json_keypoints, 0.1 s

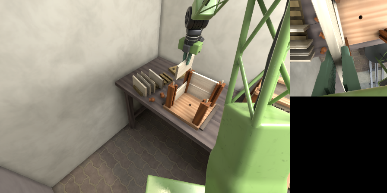R 723 93 304, 1 0 -100, -53 -85 0, 12. Base. Camera 20 208 723, 69 12 -71, 17 -99 0
{"arm": {"points": [722.5, 93.4, 423.5, 731.8, 106.9, 303.6, 714.8, 79.8, 303.5]}, "base": [0.0, 0.0, 0.000]}

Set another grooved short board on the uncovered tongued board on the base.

{"arm": {"points": [719.7, 91.9, 407.5, 726.0, 100.3, 287.6, 715.0, 83.5, 287.5]}, "base": [0.1, -0.1, 0.000]}
